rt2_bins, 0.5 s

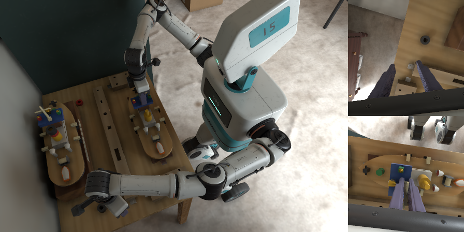R 392 -195 160, -1 0 -100, 2 100 0, 11. L 623 190 137, -1 0 -100, 39 -92 0, 56. Base. Camera 518 437 1011, -22 -50 -84, -92 40 0

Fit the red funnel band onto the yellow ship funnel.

0 128 128 131 128 128 128 203 128 128 128 128 128 128 143 128 128 128
